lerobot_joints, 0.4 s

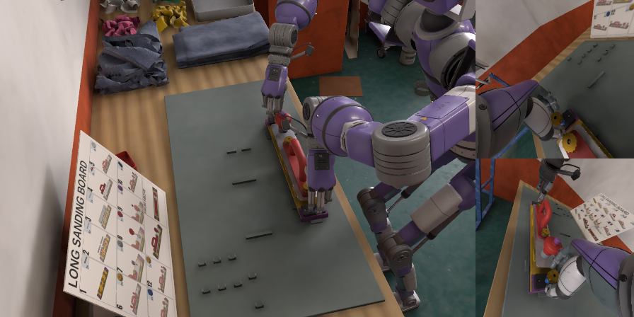R joints 140 70 -131 124 90 -32 -9, 426 -187 65, 0 0 -100, 54 84 0, 33, tips 15 23 124, 24 71 125, 6 71 126, -10 40 66. L joints 126 35 -114 121 75 -106 163, 431 180 67, 0 0 -100, -22 -98 0, 33, tips 15 -23 124, 24 -70 125, 6 -71 126, -10 -40 66. Torso joints 397. Base. Camera 695 855 915, -9 -71 -70, -98 19 -7
{"right_j1.pos": 140.3, "right_j2.pos": 70.0, "right_j3.pos": -131.1, "right_j4.pos": 124.1, "right_j5.pos": 90.0, "right_j6.pos": -32.0, "right_j7.pos": -8.7, "right_grip.pos": 34, "right_thumb_x.pos": 14.8, "right_thumb_y.pos": 23.0, "right_thumb_z.pos": 124.2, "right_index_x.pos": 23.8, "right_index_y.pos": 70.7, "right_index_z.pos": 125.5, "right_middle_x.pos": 5.9, "right_middle_y.pos": 71.2, "right_middle_z.pos": 125.6, "right_ring_x.pos": -9.8, "right_ring_y.pos": 40.2, "right_ring_z.pos": 65.8, "left_j1.pos": 126.3, "left_j2.pos": 34.8, "left_j3.pos": -113.7, "left_j4.pos": 120.7, "left_j5.pos": 74.6, "left_j6.pos": -105.5, "left_j7.pos": 163.3, "left_grip.pos": 34, "left_thumb_x.pos": 15.3, "left_thumb_y.pos": -22.7, "left_thumb_z.pos": 124.4, "left_index_x.pos": 23.5, "left_index_y.pos": -70.4, "left_index_z.pos": 125.4, "left_middle_x.pos": 6.2, "left_middle_y.pos": -71.0, "left_middle_z.pos": 125.7, "left_ring_x.pos": -9.9, "left_ring_y.pos": -40.1, "left_ring_z.pos": 66.0, "t1.pos": 396.5, "forward.pos": 0.0, "left.pos": 0.0, "turn_left.pos": 0.0}

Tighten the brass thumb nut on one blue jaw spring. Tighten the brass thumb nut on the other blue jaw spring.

{"right_j1.pos": 138.8, "right_j2.pos": 70.8, "right_j3.pos": -128.9, "right_j4.pos": 124.6, "right_j5.pos": 88.7, "right_j6.pos": -33.0, "right_j7.pos": -7.4, "right_grip.pos": 21, "right_thumb_x.pos": 14.9, "right_thumb_y.pos": 28.6, "right_thumb_z.pos": 124.2, "right_index_x.pos": 23.8, "right_index_y.pos": 61.9, "right_index_z.pos": 125.5, "right_middle_x.pos": 5.8, "right_middle_y.pos": 62.2, "right_middle_z.pos": 125.6, "right_ring_x.pos": -9.8, "right_ring_y.pos": 39.9, "right_ring_z.pos": 65.8, "left_j1.pos": 126.7, "left_j2.pos": 34.9, "left_j3.pos": -113.9, "left_j4.pos": 121.0, "left_j5.pos": 74.6, "left_j6.pos": -105.4, "left_j7.pos": 163.1, "left_grip.pos": 20, "left_thumb_x.pos": 15.4, "left_thumb_y.pos": -30.0, "left_thumb_z.pos": 124.4, "left_index_x.pos": 23.5, "left_index_y.pos": -62.9, "left_index_z.pos": 125.5, "left_middle_x.pos": 6.2, "left_middle_y.pos": -61.7, "left_middle_z.pos": 125.7, "left_ring_x.pos": -9.9, "left_ring_y.pos": -40.4, "left_ring_z.pos": 65.8, "t1.pos": 395.7, "forward.pos": 0.1, "left.pos": -0.1, "turn_left.pos": 0.0}
